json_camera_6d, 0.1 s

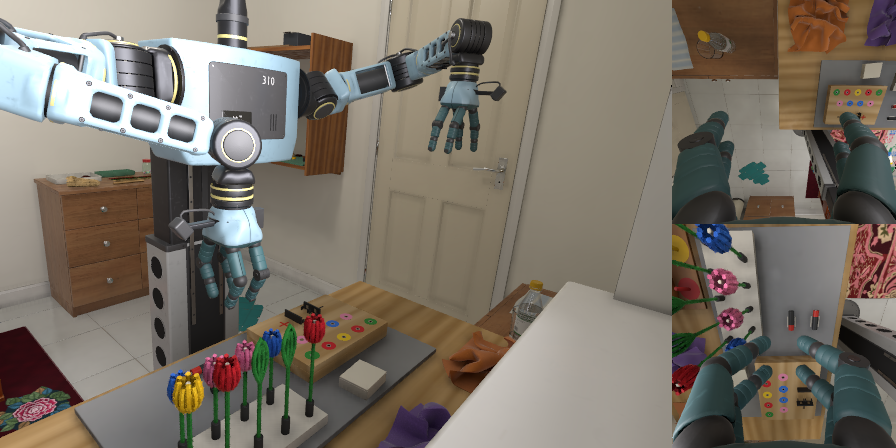R -157 101 620, -7 96 27, -75 -23 62, 26, tips 19 -21 131, 19 21 131, -19 21 131, -19 -21 131. L 260 -173 905, -7 96 27, -65 16 -74, 112, tips 19 66 131, 19 -66 131, -19 -66 131, -19 66 131. Base. Camera 465, 7 -96 -27
{"right": {"position": [-0.157, 0.101, 0.620], "rotation": [-0.654, 0.161, -0.739, -0.753, -0.231, 0.616], "gripper": 0.026, "thumb": [0.019, -0.021, 0.131], "index": [0.019, 0.021, 0.131], "middle": [-0.019, 0.021, 0.131], "ring": [-0.019, -0.021, 0.131]}, "left": {"position": [0.260, -0.173, 0.905], "rotation": [0.757, 0.228, -0.613, -0.650, 0.160, -0.743], "gripper": 0.112, "thumb": [0.019, 0.066, 0.131], "index": [0.019, -0.066, 0.131], "middle": [-0.019, -0.066, 0.131], "ring": [-0.019, 0.066, 0.131]}, "base": [0.000, 0.000, 0.000]}

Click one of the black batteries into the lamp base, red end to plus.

{"right": {"position": [-0.173, 0.162, 0.647], "rotation": [-0.647, 0.163, -0.745, -0.759, -0.230, 0.609], "gripper": 0.026, "thumb": [0.019, -0.021, 0.130], "index": [0.019, 0.022, 0.131], "middle": [-0.019, 0.022, 0.131], "ring": [-0.019, -0.022, 0.131]}, "left": {"position": [0.260, -0.172, 0.905], "rotation": [0.756, 0.229, -0.613, -0.650, 0.161, -0.742], "gripper": 0.112, "thumb": [0.019, 0.066, 0.131], "index": [0.019, -0.066, 0.131], "middle": [-0.019, -0.066, 0.131], "ring": [-0.019, 0.066, 0.131]}, "base": [0.000, 0.000, 0.000]}
